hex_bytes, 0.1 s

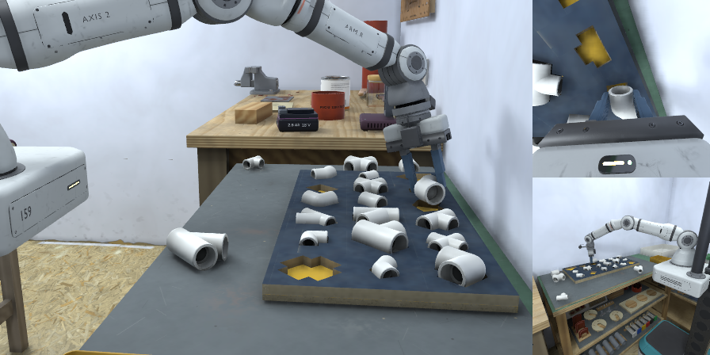R 300 273 1048, 23 97 -13, 84 -26 -48, 41. Base. Camera 349, 0 24 97, 100 1 0

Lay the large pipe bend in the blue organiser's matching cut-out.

8017F9826800800800B84800800800
